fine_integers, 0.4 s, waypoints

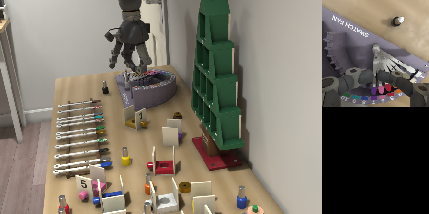R 809 76 64, 0 0 -100, 13 99 0, 5, tips 0 -15 158, 30 111 167, 0 13 160, -30 111 167. Camera -6 -944 513, 61 68 -41, 72 -69 -6
80899,7587,6432,1994,31339,35,514,0,-1534,15789,3034,11125,16745,0,1310,16018,-3034,11125,16746

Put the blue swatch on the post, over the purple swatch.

77240,5137,10232,2624,31333,27,580,0,-1569,15799,3034,12338,15726,0,1350,16014,-3034,12337,15727
